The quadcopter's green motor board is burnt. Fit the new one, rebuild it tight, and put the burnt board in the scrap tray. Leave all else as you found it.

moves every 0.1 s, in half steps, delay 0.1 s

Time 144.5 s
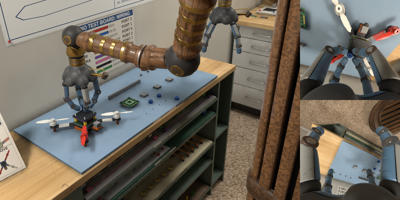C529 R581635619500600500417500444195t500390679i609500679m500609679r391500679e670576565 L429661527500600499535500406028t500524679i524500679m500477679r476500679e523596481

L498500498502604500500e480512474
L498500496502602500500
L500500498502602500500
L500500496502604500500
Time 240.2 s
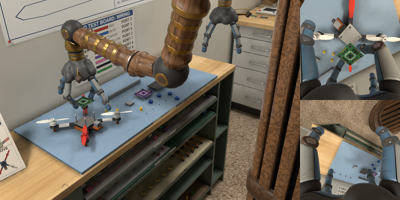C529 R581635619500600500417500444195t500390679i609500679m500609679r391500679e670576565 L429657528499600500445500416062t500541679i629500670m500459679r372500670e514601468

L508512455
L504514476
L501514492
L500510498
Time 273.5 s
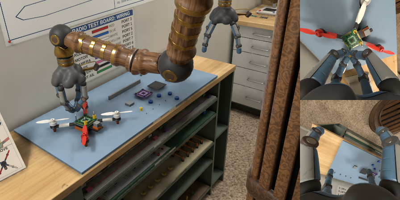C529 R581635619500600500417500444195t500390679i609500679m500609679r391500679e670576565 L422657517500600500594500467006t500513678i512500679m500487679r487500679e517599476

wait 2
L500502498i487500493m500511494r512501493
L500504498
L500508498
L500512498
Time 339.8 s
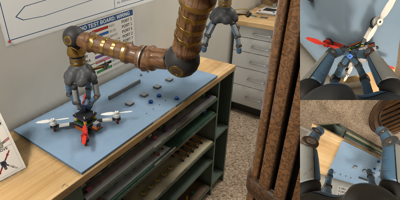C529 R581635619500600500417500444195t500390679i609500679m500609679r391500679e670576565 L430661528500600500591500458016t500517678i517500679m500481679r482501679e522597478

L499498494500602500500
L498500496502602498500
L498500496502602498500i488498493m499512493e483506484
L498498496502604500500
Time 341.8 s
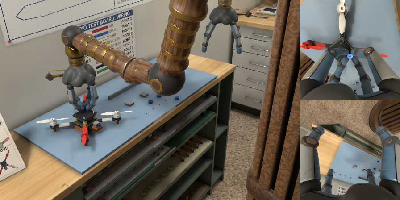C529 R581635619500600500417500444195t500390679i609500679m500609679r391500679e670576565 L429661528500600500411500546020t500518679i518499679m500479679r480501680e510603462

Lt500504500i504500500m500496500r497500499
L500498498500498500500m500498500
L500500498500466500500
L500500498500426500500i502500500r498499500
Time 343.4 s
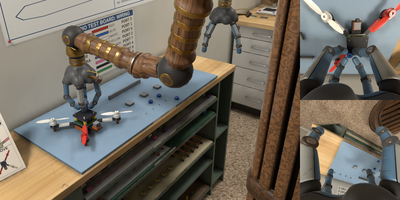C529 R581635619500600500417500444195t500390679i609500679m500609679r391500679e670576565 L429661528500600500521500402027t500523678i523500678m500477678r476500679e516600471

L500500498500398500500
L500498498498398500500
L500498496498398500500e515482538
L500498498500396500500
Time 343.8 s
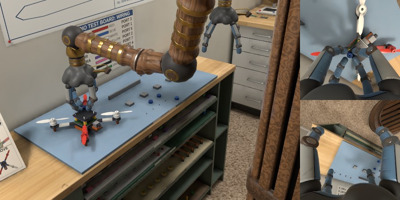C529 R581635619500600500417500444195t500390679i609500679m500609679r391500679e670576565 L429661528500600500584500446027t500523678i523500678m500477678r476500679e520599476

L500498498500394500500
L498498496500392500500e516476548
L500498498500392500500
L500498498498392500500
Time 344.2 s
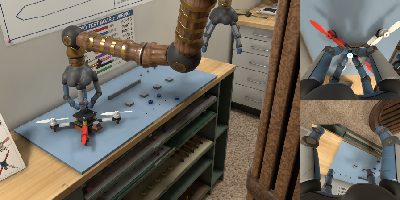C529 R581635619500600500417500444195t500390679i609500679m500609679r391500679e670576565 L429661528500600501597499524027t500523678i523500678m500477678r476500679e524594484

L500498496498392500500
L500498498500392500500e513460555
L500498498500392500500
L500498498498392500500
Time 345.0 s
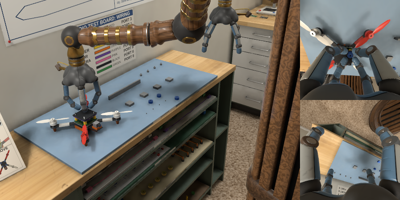C529 R581635619500600500417500444195t500390679i609500679m500609679r391500679e670576565 L429661528501600501469500595027t500523678i523500678m500477678r476500679e530578506

L500498498498392502500
L500498498498394502500e494448544
L500498498500396500500
L498498496500414500500t500496500i496500500m500504500r504500500
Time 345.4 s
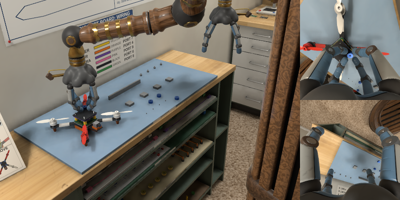C529 R581635619500600500417500444195t500390679i609500679m500609679r391500679e670576565 L429661528501600501406500533027t500523678i523500678m500477678r476500679e530565518

L498498496498452500500
L500498498498484500500i496500500r505500500
Lt500496500i495500500m500504500r505500500
Lm500504500r505500500
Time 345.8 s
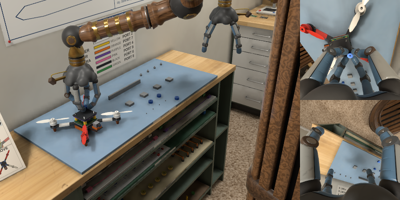C529 R581635619500600500417500444195t500390679i609500679m500609679r391500679e670576565 L429661528500600500401500511020t500519678i519500679m500480678r480500679e529562520

Lt500498500i495500500r502500500
Li498500499m500501500r502500499
Lt500496498i494500496m500505497r507500496
Lt500493496i490500494m500509495r511500494
Lt500494497i492500495m500507496r509500495
L498498496500504500500i492500496
L498498496500540500500
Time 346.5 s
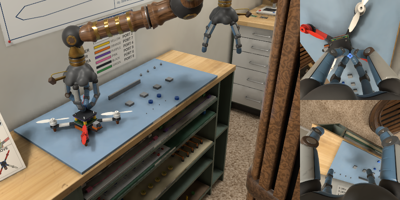C529 R581635619500600500417500444195t500390679i609500679m500609679r391500679e670576565 L429661528500600500401500512015t500517678i517500678m500483678r482500679e529562520

L500500496502580500500
L500500496502600500500t500494497i491501495m501509495r510500495
L498500496500608500500t500493496i490501494r511500494
L498502496500610500500i489501494m501510494r512500494
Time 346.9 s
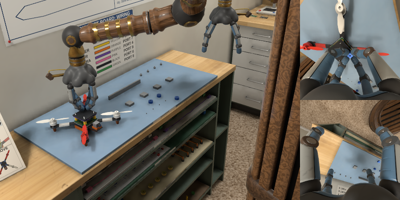C529 R581635619500600500417500444195t500390679i609500679m500609679r391500679e670576565 L429661528500600500418500558015t500517679i517500678m499483678r482500679e530569515

L498502496502608500500
L498500496502608500500
L498500496502608500500m501510495
L498500496502608498500
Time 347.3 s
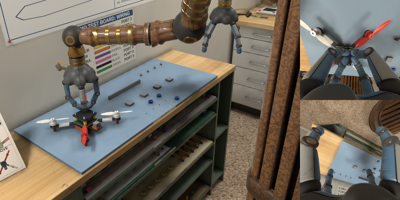C529 R581635619500600500417500444195t500390679i609500679m500609679r391500679e670576565 L429661528500600500488500599015t500517678i517500678m499483678r482500679e530579505

L498500496502608498500e484536456
L500500496502608500500
L500500496502608500500
L498500496502608500500
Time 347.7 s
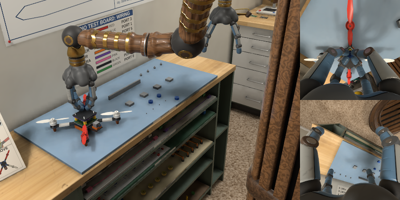C529 R581635619500600500417500444195t500390679i609500679m500609679r391500679e670576565 L429661528500600500564500576015t500517678i517500678m500483678r483501679e528588494

L498500496502608500500e476524460
L498500496500608500500
L498500496500608500500
L498500496502606498500
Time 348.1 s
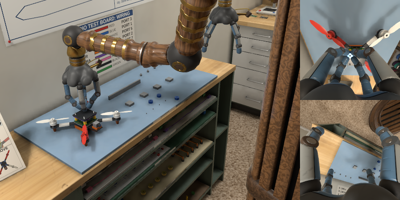C529 R581635619500600500417500444195t500390679i609500679m500609679r391500679e670576565 L429661528500600500600500504015t500517678i517500678m500483678r483501679e524595484

L498500496502604498500e478512474
L498500496502604500500
L498500496502604500500
L500500496500602500500
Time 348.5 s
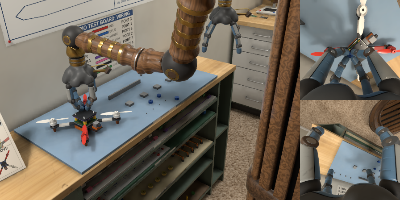C529 R581635619500600500417500444195t500390679i609500679m500609679r391500679e670576565 L429661528500600500572500431015t500517678i517500678m500483678r483500679e519599476

L500500496500602500500e483504484
L498500496502602500500
L498500496502600500500
L498500496500598500500
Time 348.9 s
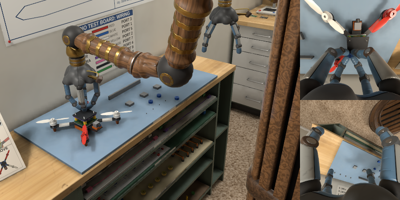C529 R581635619500600500417500444195t500390679i609500679m500609679r391500679e670576565 L429661528500600500503500400015t500517678i517500678m500483678r483500679e516601470

L500500496500598500500
L500500496502598500500e491502493
L498500496502598500500
L500500496500598500500
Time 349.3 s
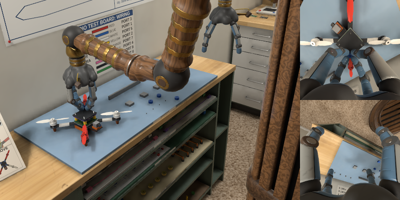C529 R581635619500600500417500444195t500390679i609500679m500609679r391500679e670576565 L429661528500600500427500432015t500517678i517500678m500483678r483500679e513602466

L500500496500598500500
L498500496500598500500
L498500496502598500500
L500500496502598500500
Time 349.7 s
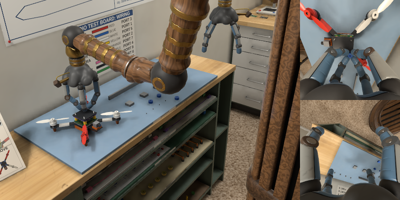C529 R581635619500600500417500444195t500390679i609500679m500609679r391500679e670576565 L429661528500600500400500500015t500517678i517500678m499483678r483501679e511602463

L500500496500578500500t500496498i495501498m500505498r506499497
L500498496500542500500t500499500i500501500m501500500r500499500
L500498496500514500500t500501500i501500500m501499500r499499500
Lt500501500i502500500m501498500r499499500
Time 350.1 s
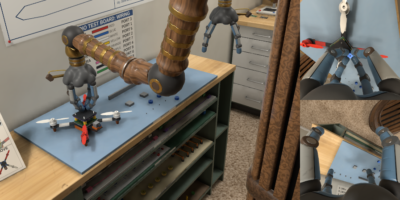C529 R581635619500600500417500444195t500390679i609500679m500609679r391500679e670576565 L429661528500600500410500544016t500518679i517500679m498483678r482501679e510603462

Lt500502499i502500499m501498499r499499499
Lt500502499i503500500m500497500r498499499
Lt500504499i504500500m500497500r497499499
Lt500503500
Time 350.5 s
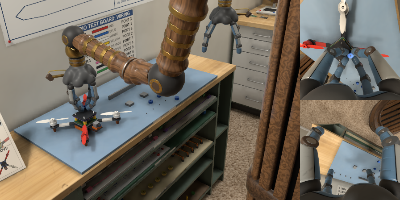C529 R581635619500600500417500444195t500390679i609500679m500609679r391500679e670576565 L429661527500600500411500545021t500520678i519500678m499480678r479501679e510603462

L498498498502478500500t500501500r498500500e503496514
L498498500502438500500t500500501i502500500m500498500
L500498500500410500500t500500501m501498501
L500498496498402500500i501500501
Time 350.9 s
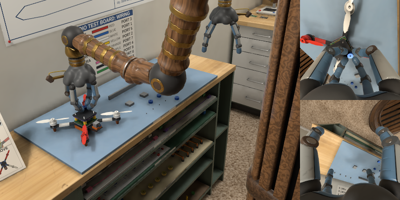C529 R581635619500600500417500444195t500390679i609500679m500609679r391500679e670576565 L429661528500600501401500516026t500523679i523500678m499478678r477501679e511602463

L500498496500400500500t500501500r500499500
L500498498500400500500
L500500498500400498500e508492525
L500500498500402498500
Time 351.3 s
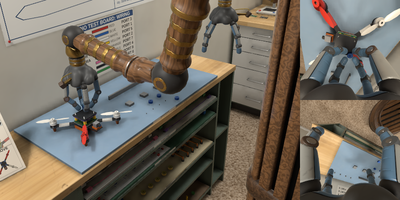C529 R581635619500600500417500444195t500390679i609500679m500609679r391500679e670576565 L429661527500600500413500452028t500524679i524500679m500476679r477500679e512602465

L500498498500402500500t500499500i498500500m500501500
L500498498498428500500t500495500i494500500m500505500r504500500
L500500498498466500500
L498500498500490500500t500495500i494500500m500506500r505500500
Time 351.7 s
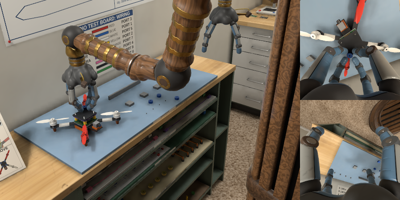C529 R581635619500600500417500444195t500390679i609500679m500609679r391500679e670576565 L429661528500600500462500407026t500522679i522500679m500477679r477500679e515601468

L498498496t500495500i494500500m500506500r505500500
Lt500495500i499500499m500506500r505500500
Lt500500499m500501499r502500500
Lt500497498i492500496m500507496r505500497
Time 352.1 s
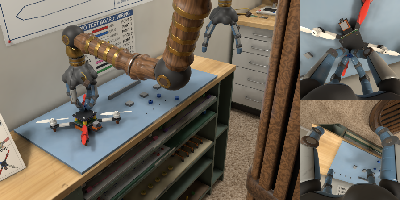C529 R581635619500600500417500444195t500390679i609500679m500609679r391500679e670576565 L429661528500600500466500406016t500517680i518500681m500482681r482500680e515601468

Lt500493496i487500494m500511493r509500494
Lt500493497r508500495
L500500496500530500500i489501495
L500500496500572500500
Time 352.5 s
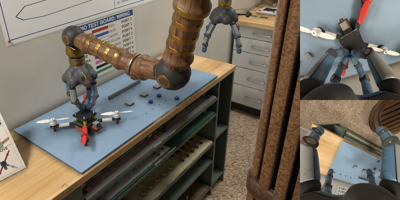C529 R581635619500600500417500444195t500390679i609500679m500609679r391500679e670576565 L429661528500600500466500406015t500517679i517499679m500482679r483500679e515601468

L498500498500594500500m502511495r509499496
L498500498502598500500t500493496i489502494m503512494r511498494e490500497
L498500496502600500500t500492495i487503493m503513493r512498493
L500500498500600500500m504514492
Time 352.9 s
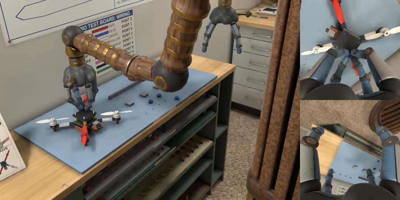C529 R581635619500600500417500444195t500390679i609500679m500609679r391500679e670576565 L429661528500600500417500444015t500517679i517498680m498482680r482501679e513602466

L500500498500600500500r512497494
L500500498502600500500
L498500496502596500500t500493497i490503495m504511495r510497495
L500498496502566500500t500497499i496501498m502504498r504499498
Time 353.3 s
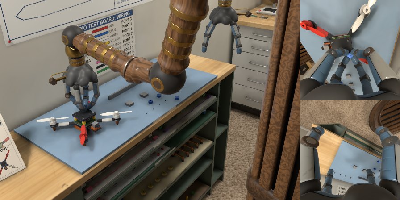C529 R581635619500600500417500444195t500390679i609500679m500609679r391500679e670576565 L429661528501600500401501516015t500517679i516498679m498483679r482502679e510602463

L500498498502530500500t500501500i501501500m501500500r500499500
Li502501500m501499500r499499500
L500498496500502500500t500502499m502498499r498499499
Lt500502499i502501499m502498499r498499499
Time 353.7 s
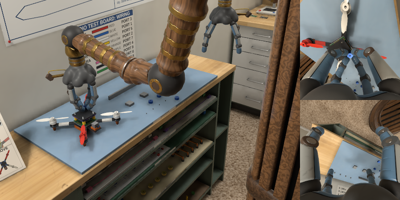C529 R581635619500600500417500444195t500390679i609500679m500609679r391500679e670576565 L429661528501600500411500545018t500519679i518497680m496481680r481503679e510603462

Lt500505499i506501499m501495499r495499499
Lt500506500i507501500m501494500r493498500
Lt500504500i506502500m501495500r495498500
Lt500502501r498499501
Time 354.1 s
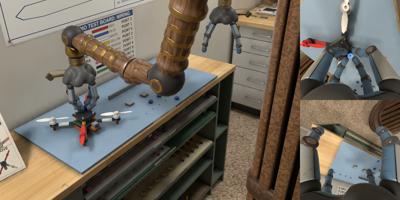C529 R581635619500600500417500444195t500390679i609500679m500609679r391500679e670576565 L429661527500600500411500546027t500524678i523498679m498477679r476501678e510603462

L498496498i501501500m501499500
L498488498m501500500
L500478498r501500500
L510474501500496500500
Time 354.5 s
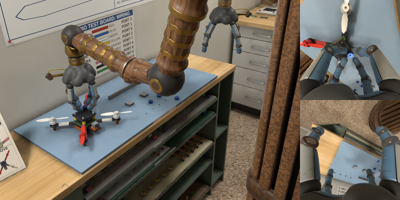C529 R581635619500600500417500444195t500390679i609500679m500609679r391500679e670576565 L429660528500600500411500546032t500526679i526500679m499474679r474500679e509603462

L529476511500490500500
L550484521500478500500e524502506
L568496528500462500500
L577504533500448500500
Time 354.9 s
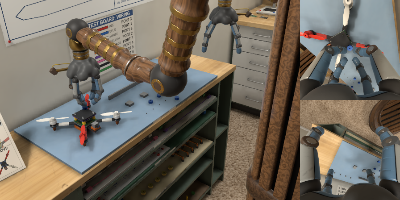C529 R581635619500600500417500444195t500390679i609500679m500609679r391500679e670576565 L435655530500600500407500537032t500526679i526500679m500474679r475500679e512603462

L577508531500436498500
L573508531500428498500
L570508529500422498500
L568508526500420498500
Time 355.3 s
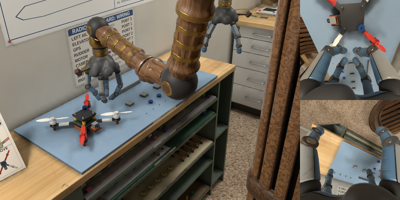C529 R581635619500600500417500444195t500390679i609500679m500609679r391500679e670576565 L454657539499600500401499484032t500526679i526500679m500474679r475500679e520605459

L566508526500420498500
L566508526500422498500
L566508526500422498500
L566506526500422498500
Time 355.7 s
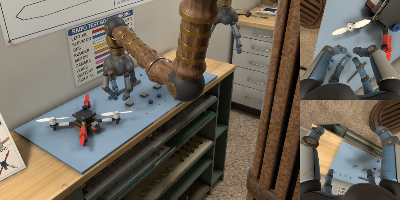C529 R581635619500600500417500444195t500390679i609500679m500609679r391500679e670576565 L467659544499600500423500436032t500526679i526500679m500474679r475500679e524606458

L566506528500422498500e523498512
L566508528500420498500e525498512
L566508526500420498500
L564508526500422498500
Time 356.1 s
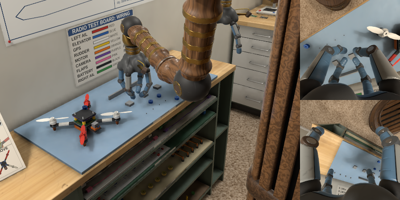C529 R581635619500600500417500444195t500390679i609500679m500609679r391500679e670576565 L483661551500600500480500402032t500526679i526500679m500474679r475500679e530606459

L566506526500422498500
L566506526500420500500
L566506528502420500500
L566508528502422498500
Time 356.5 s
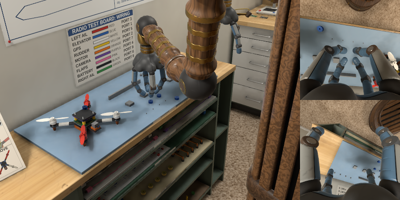C529 R581635619500600500417500444195t500390679i609500679m500609679r391500679e670576565 L498663558500600500539500408032t500526679i526500679m500474679r475500679e534605460

L568508526500422498500
L570506527500422498500e534490523
L570506529500426500500
L566506526502436500500
